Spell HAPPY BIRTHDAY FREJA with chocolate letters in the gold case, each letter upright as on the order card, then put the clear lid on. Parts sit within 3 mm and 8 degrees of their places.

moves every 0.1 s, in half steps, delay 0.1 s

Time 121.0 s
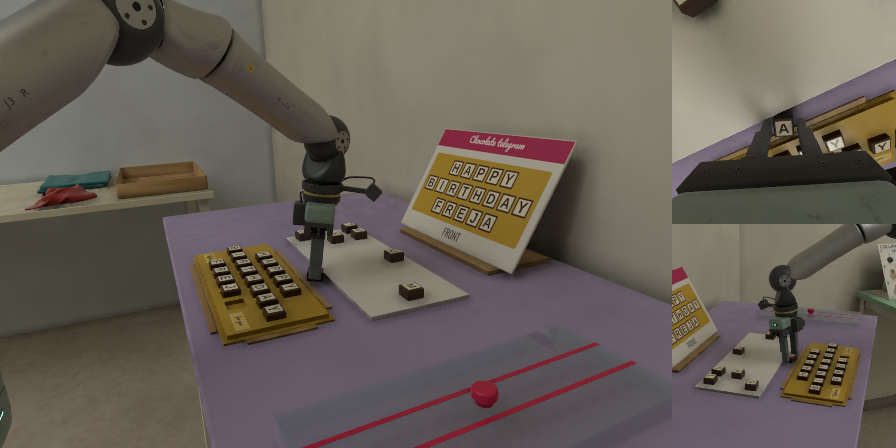C515 R487575448487599496500496400036e441477390

hold
R500500500500500500488
hold
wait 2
R500496500500500500496
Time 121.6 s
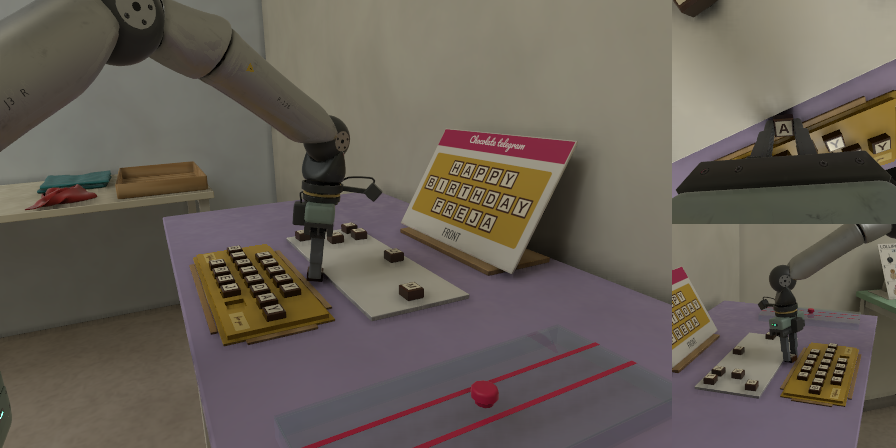C515 R487575448487599496500496400027e441477390

R500472500
R496448497
R481448483502494498500
R462464463503486496500
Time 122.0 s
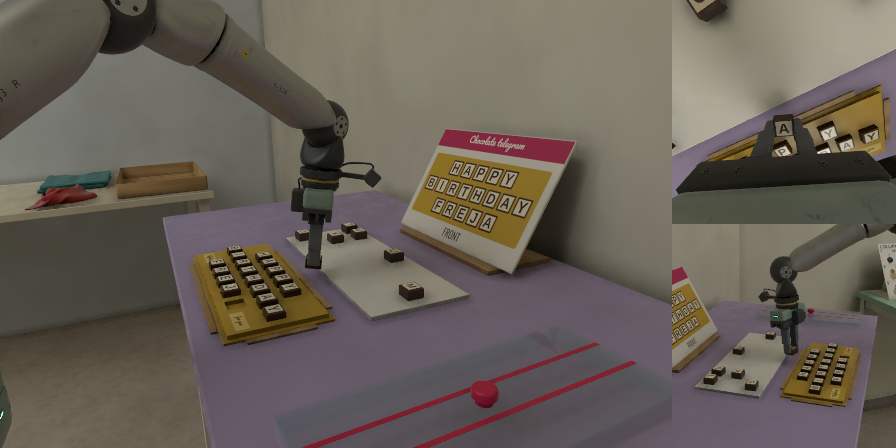C515 R485567447487599497502497400027e438471387

R437476443505476493500
R419488428506470489500
R412498418504468488500
R414506421504468490500
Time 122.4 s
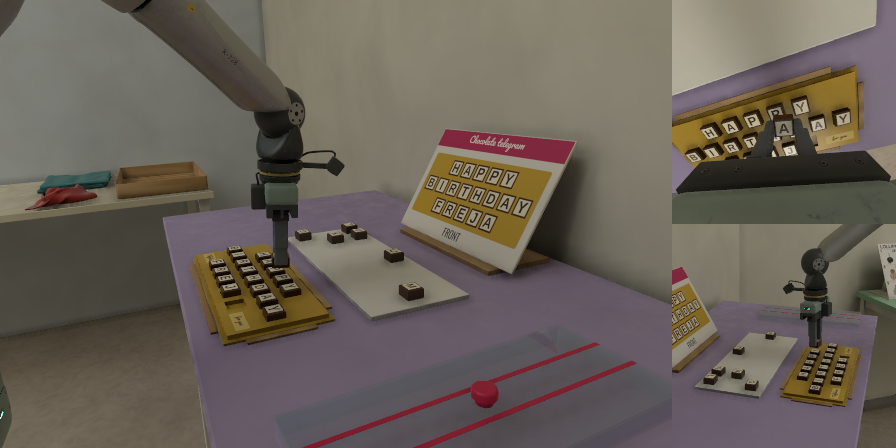C515 R468564432496600499522500403027e426453375

R430518434501474492500
R449526453501482494500
R473520477501490496500
hold
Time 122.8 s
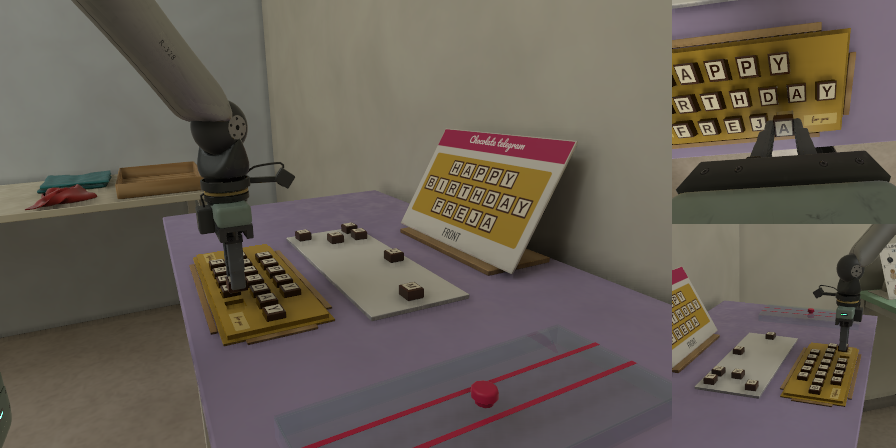C515 R457568422501600501537500407027e419446368

hold
hold
hold
R500516500
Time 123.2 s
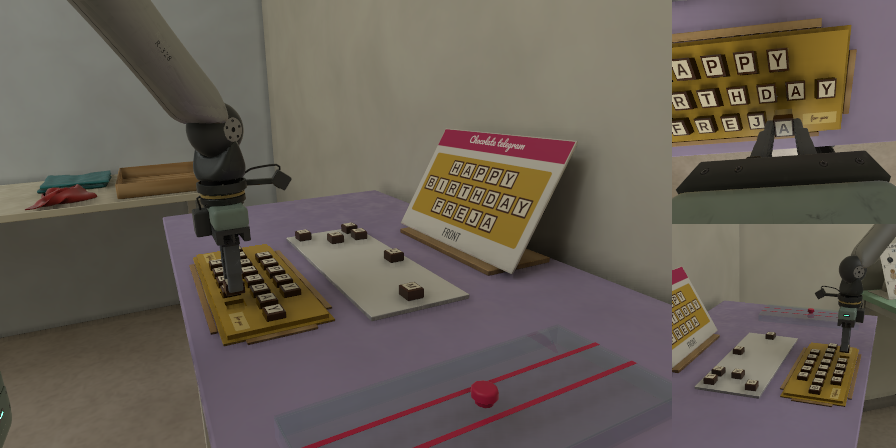C515 R457568421501600501537500407027e419446368

R498532500
R498532500
R500524500
R500514500
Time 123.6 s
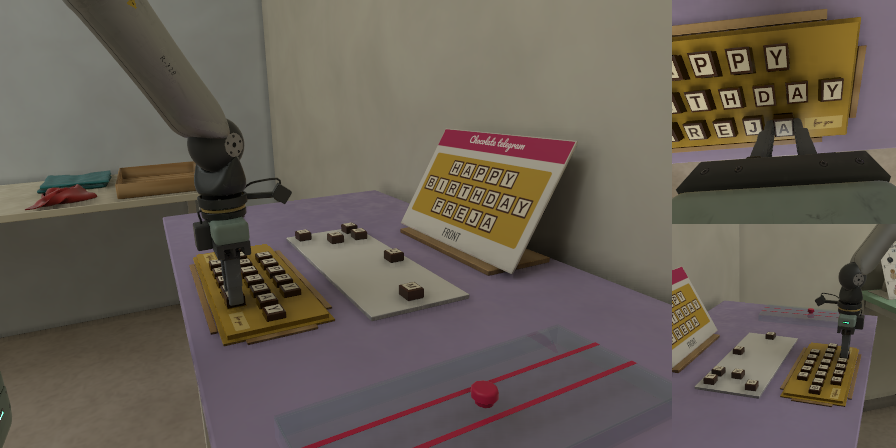C515 R457574421501600500537500407027e421449371

hold
R500500500
hold
R500500500500500502510
R500500500500500502509
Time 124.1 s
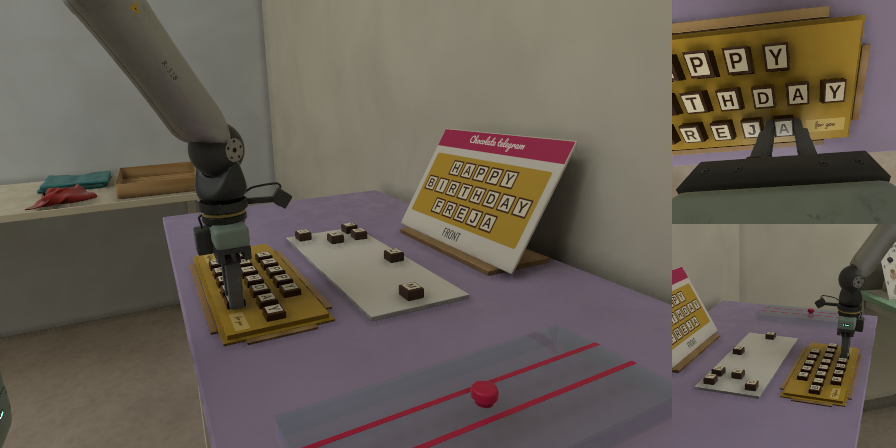C515 R457575421500600500537500407036e421449372

R502500500500500500500
hold
R500498500
R500482500
R502464498500498500500
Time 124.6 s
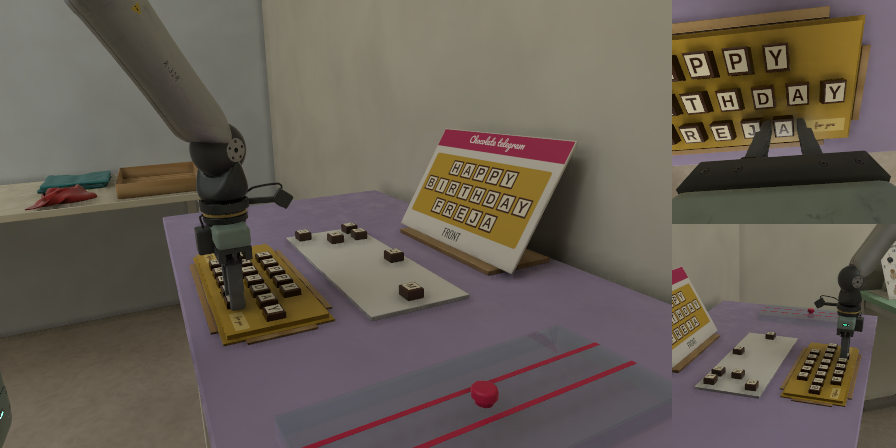C515 R457574421500600500537500407036e421448371

R517464485500488500500
R536476465500476500500
R560482443500464500500
R577484428498454500500
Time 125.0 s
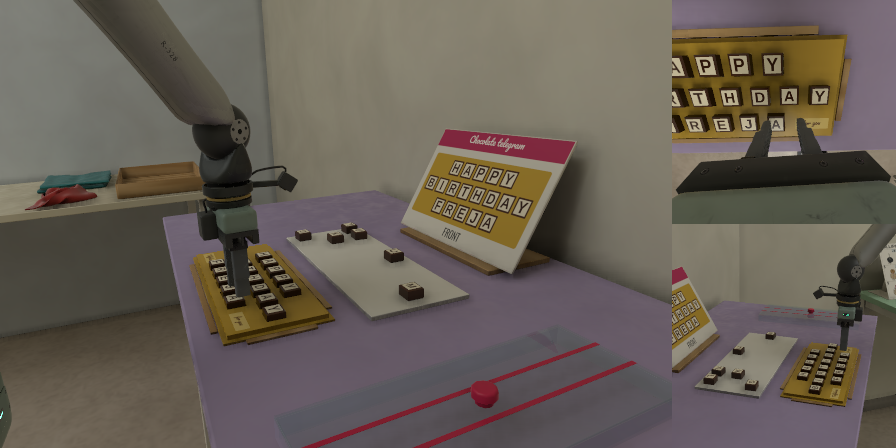C515 R465567414500600501552500415036e423445364

R584486423500448500500
R584486423500446500500
R584488421498448500500
R582490422498448500500
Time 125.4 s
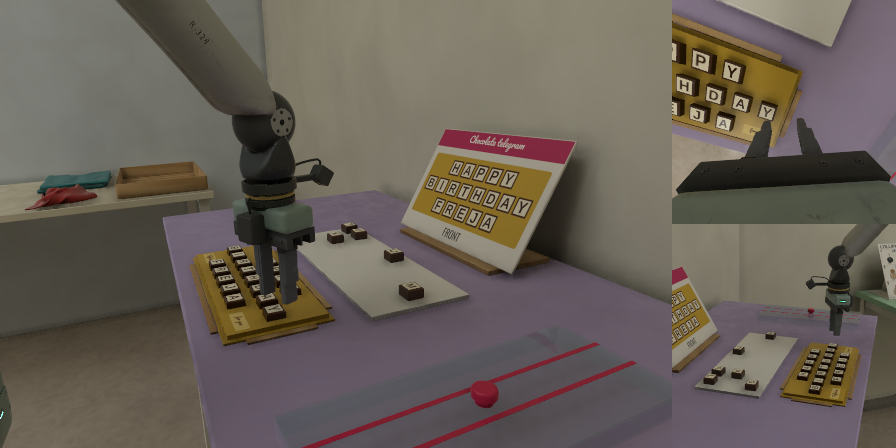C515 R481564399500600500578500438036e431445354

R584492423500448500500
R584494423500448500500
R584496423500446500500
R582496422500446500500
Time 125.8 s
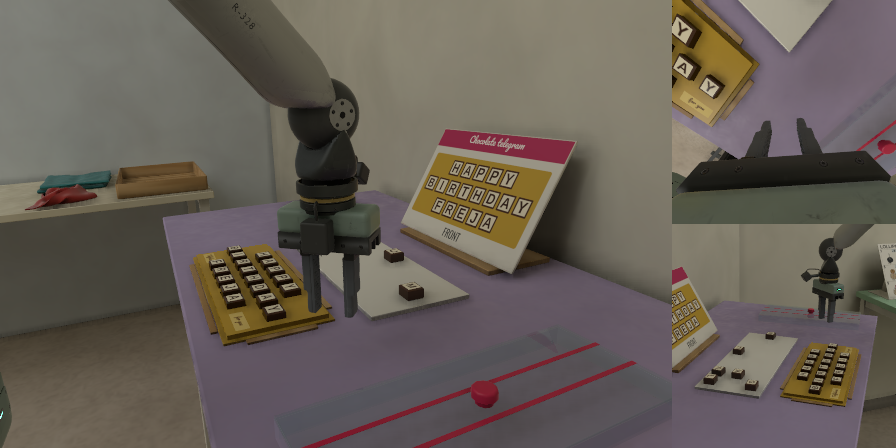C515 R499563382500600500596500473036e440447344

R584498421500448500500
R584500423500448500500
R584502423500448500500
R580502424498450498500
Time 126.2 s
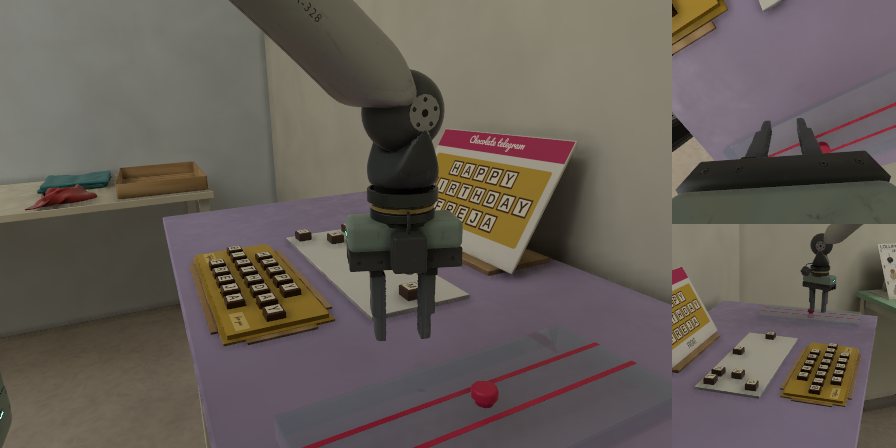C515 R518562364499600500599501513036e451453335

R565508438498458498500
R545510459500470500500
R524508478500484500500
hold
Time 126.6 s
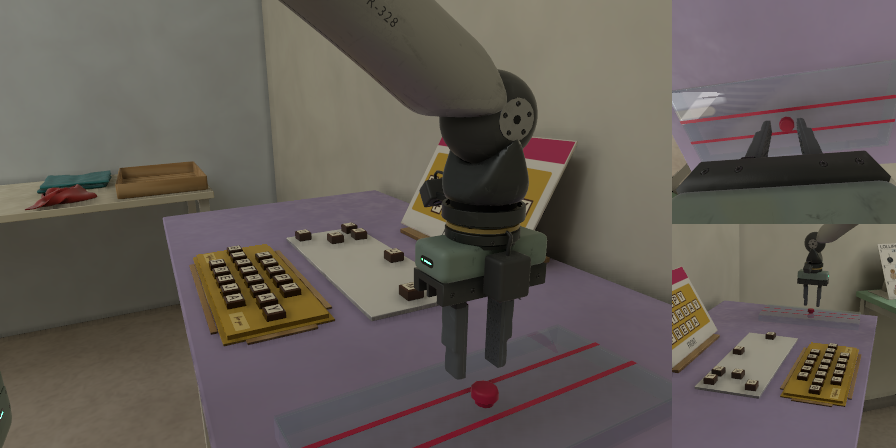C515 R530564352499600500592501540036e457458329

hold
hold
R500514500500500500504
R500530500
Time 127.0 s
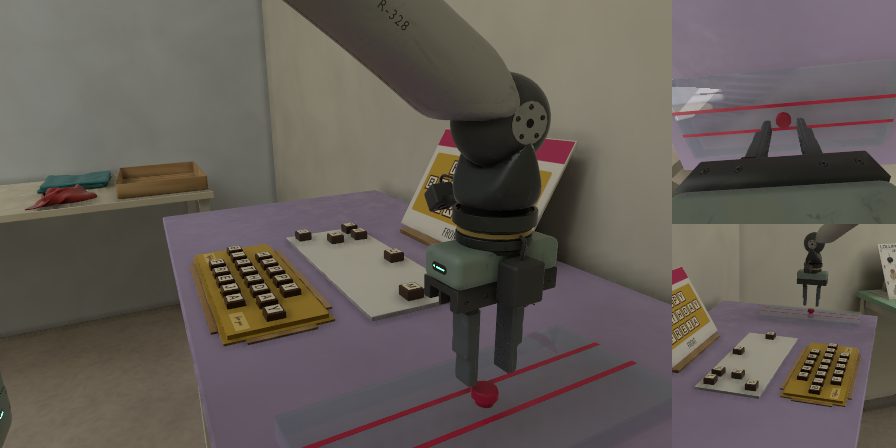C515 R531564352500600500591500541038e458458329

R500534498
R498528498
R498516500
hold
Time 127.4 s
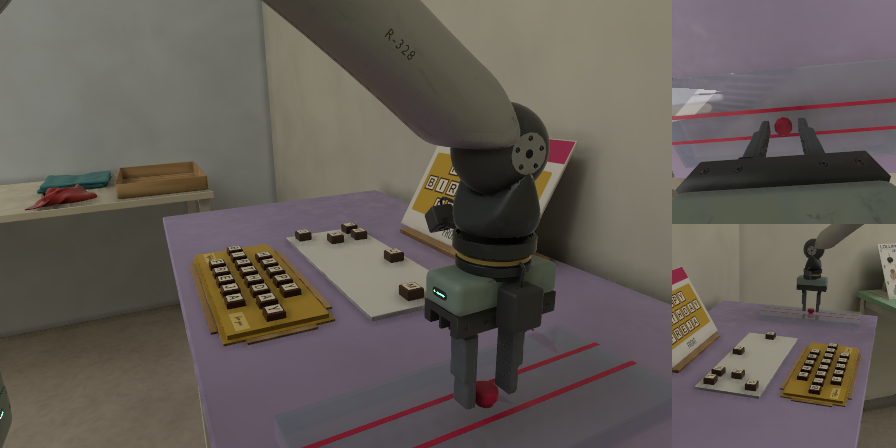C515 R531571352500600500591500541040e460460329

hold
hold
R500500500500500500460
hold
